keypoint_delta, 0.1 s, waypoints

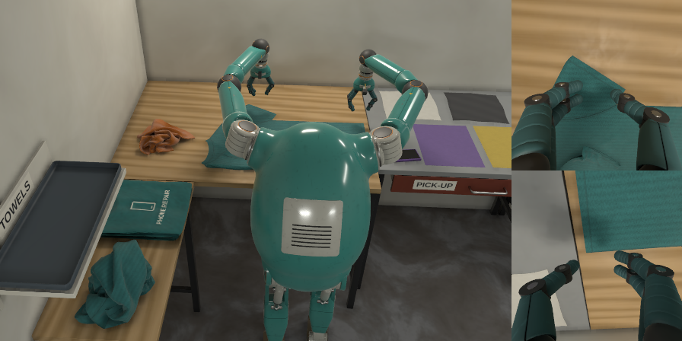R 465 1180 1892, 0 100 -1, -100 0 8, 51, tips 0 -35 145, 12 33 146, -12 33 146. L 25 1166 2001, 0 99 14, 100 1 -8, 40, tips 0 29 145, 12 -28 147, -12 -29 147. Base. Camera 2074, 0 63 78, 100 0 0

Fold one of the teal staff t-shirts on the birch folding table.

R501499499503501499494500500t500500500i500500500m500501500 L500499498504499500495499501t500500500i500500499m500500500 B517500499
